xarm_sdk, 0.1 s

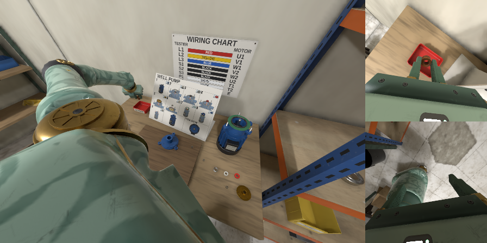R 258 -288 -13, 0 -1 -100, -12 -99 1, 110. L 257 817 113, 28 41 -87, 83 -56 0, 24. Base. Head 55 46. Camera 104 66 599, 40 57 -72, 82 -57 0
right.set_servo_cartesian([257.5, -287.7, -12.5, 179.5, 0.0, -6.8])
right.set_gripper_position(850)
left.set_servo_cartesian([256.9, 816.7, 113.4, -180.0, -29.8, 56.1])
left.set_gripper_position(188)
base.move(0.0, 0.0, 0.0)
head.move(55.0, 46.0)

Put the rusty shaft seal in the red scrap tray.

right.set_servo_cartesian([257.8, -288.0, -12.9, 179.5, 0.1, -6.8])
left.set_servo_cartesian([257.1, 816.9, 90.0, -180.0, -29.8, 56.2])
left.set_gripper_position(1)
base.move(0.0, 0.1, 0.0)
